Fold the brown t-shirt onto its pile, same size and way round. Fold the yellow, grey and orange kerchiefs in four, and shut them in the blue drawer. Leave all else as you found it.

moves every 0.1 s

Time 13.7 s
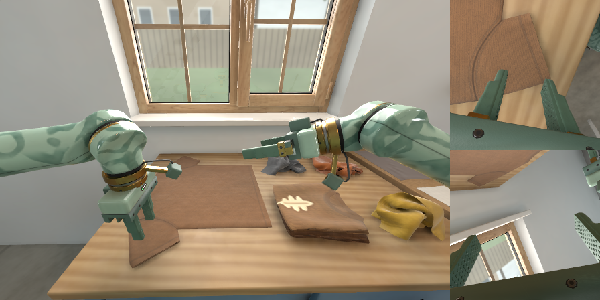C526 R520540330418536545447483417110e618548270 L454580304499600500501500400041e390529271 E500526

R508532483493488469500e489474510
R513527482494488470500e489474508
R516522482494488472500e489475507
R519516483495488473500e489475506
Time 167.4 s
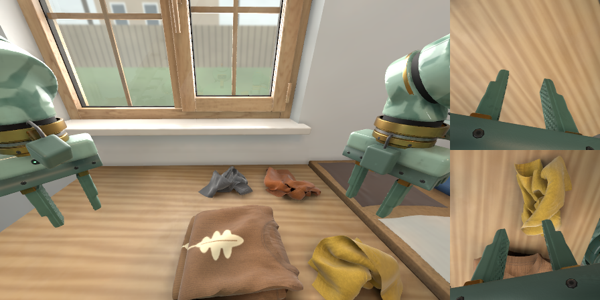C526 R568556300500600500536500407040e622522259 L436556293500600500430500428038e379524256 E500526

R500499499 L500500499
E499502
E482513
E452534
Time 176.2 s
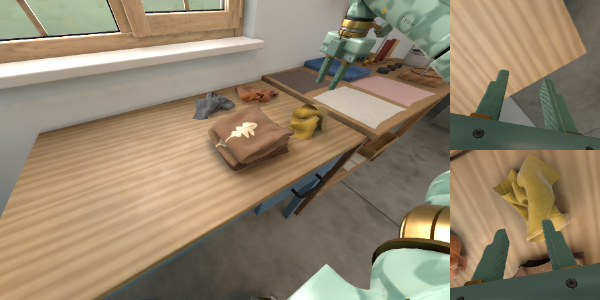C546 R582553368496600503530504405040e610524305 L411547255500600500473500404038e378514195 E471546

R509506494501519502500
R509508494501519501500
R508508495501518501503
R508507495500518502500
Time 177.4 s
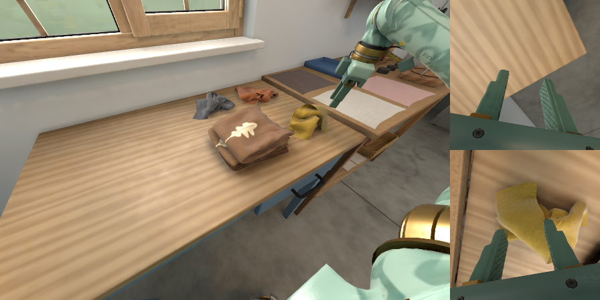C546 R591564361494599511450506414043e621534295 L411547255500600500473500404038e378514195 E471546

R505511494502518505500
R504511493502518505500
R504511493502518505500
R504512494502518505500
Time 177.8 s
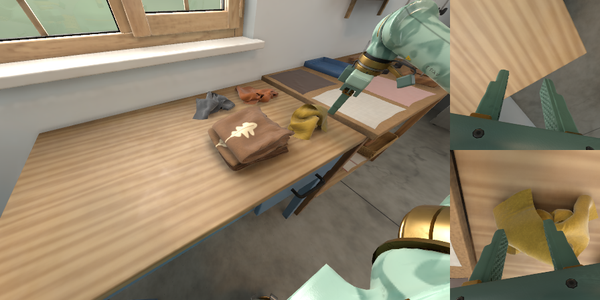C546 R592568359491598515431504428043e625538289 L411547255500600500473500404038e378514195 E471546

R504513494502518505500
R504512494502516505500
R503510495502513504500
R502507496501510503500
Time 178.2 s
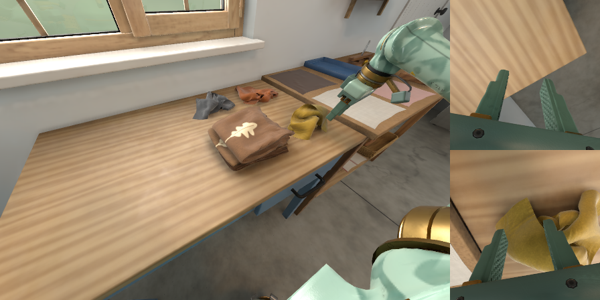C546 R594573356488597520416501446043e628542283 L411547255500600500473500404038e378514195 E471546

R502505497501507502500
R501502498500504501500
R501501499
R500499500500500500500
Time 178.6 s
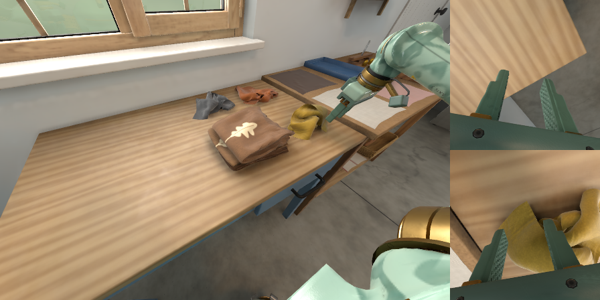C546 R594575356488597521412500452043e628543282 L411547255500600500473500404038e378514195 E471546

hold
R500499500
R500502500499501500500
R499504500498503499500
R499506500496506499500
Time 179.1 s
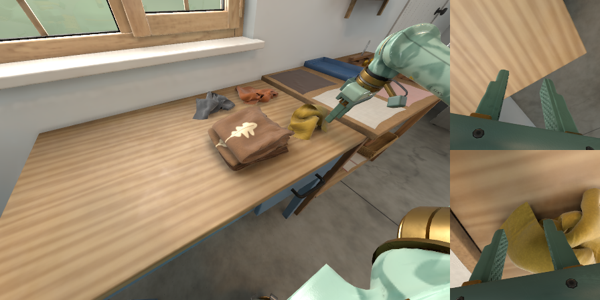C546 R594576356489597520411500454043e628543282 L411547255500600500473500404038e378514195 E471546

R499508500495508499497
R498511501494510499500
R498512503494510498500
R498512503493510498500
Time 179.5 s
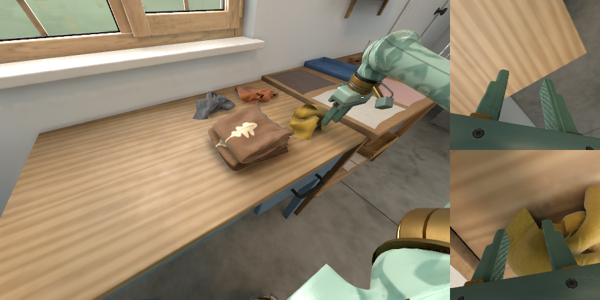C546 R593580357493599513406498466040e626541286 L411547255500600500473500404038e378514195 E471546

R498512504492509497500
R498511504493507497500
R499509504494506497500
R499506503496505497500
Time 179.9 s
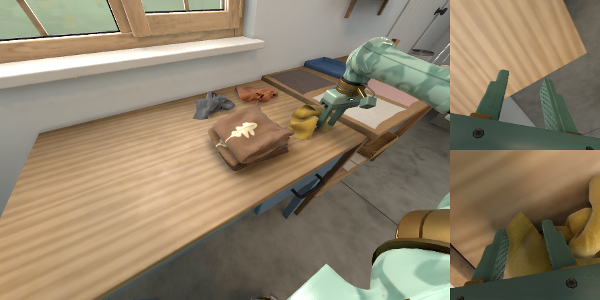C546 R593585358498600503403499477040e623538292 L411547255500600500473500404038e378514195 E471546

R499504502497503498500
hold
hold
hold
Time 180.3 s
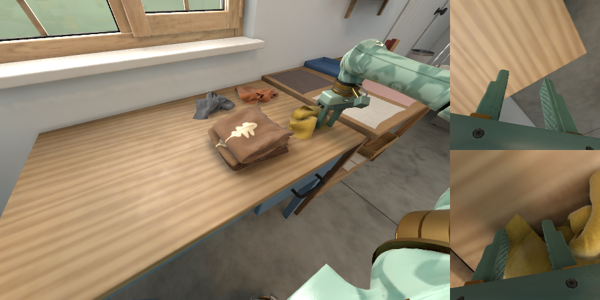C546 R592586359500600500402500480040e621537294 L411547255500600500473500404038e378514195 E471546

R500500500
R500501500
R500502500
R500502499
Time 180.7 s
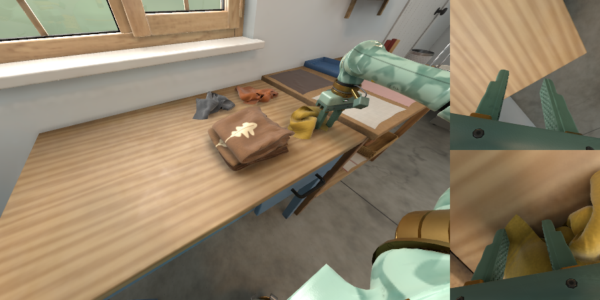C546 R592587359500600501402500480040e621537294 L411547255500600500473500404038e378514195 E471546

R500502499
R501502500
R501502500
R500502500
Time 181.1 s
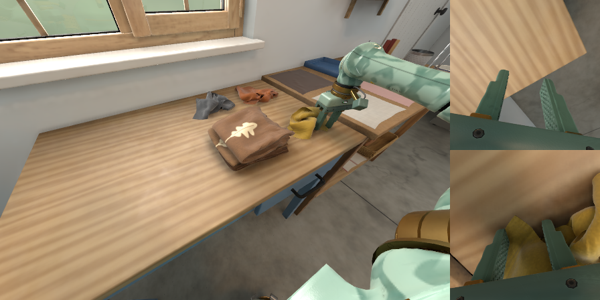C546 R593588359500600501402500480040e622537294 L411547255500600500473500404038e378514195 E471546

R500502499
hold
R500502500500500500492
hold
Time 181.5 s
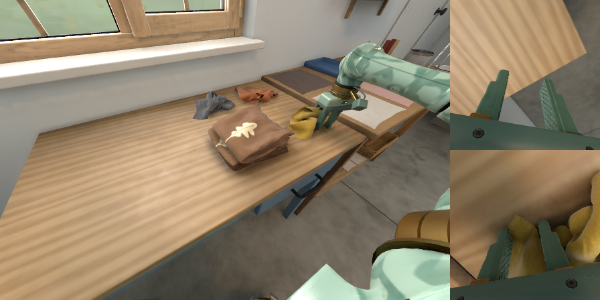C546 R592588359500600501402500480032e622538294 L411547256500600500473500404038e378514195 E471546

hold
hold
R501502499499500500493
hold
hold
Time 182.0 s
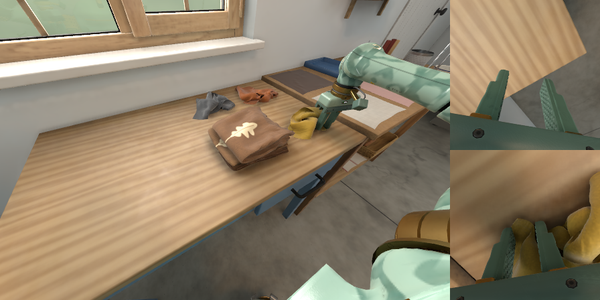C546 R592588359499600500402500480025e622537294 L411547256500600500473500404038e378514195 E471546

hold
R501501500500500499494
hold
R500502499
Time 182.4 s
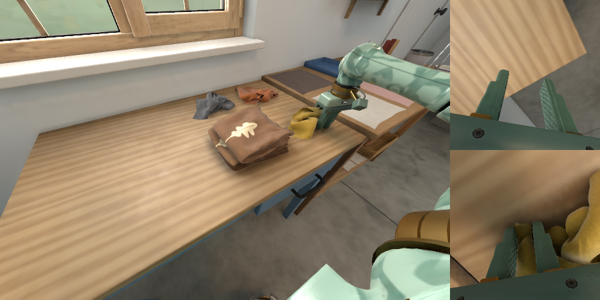C546 R592588359500600500402500480019e621537294 L411547256500600500473500404038e378514195 E471546

R500502499
R501502500500500500493
hold
hold
hold
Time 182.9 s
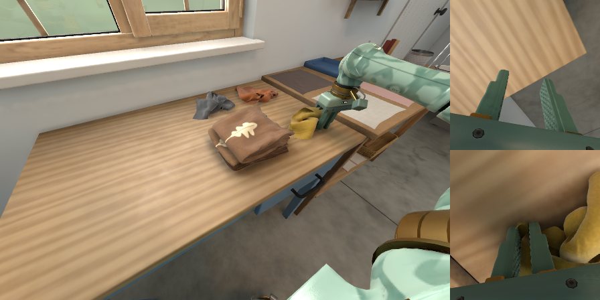C546 R592588359500600501402500480012e622538294 L411547256500600500473500404038e378514196 E471546

R501502499500500500494
R501502499500500500494
R501502499500500500495
hold
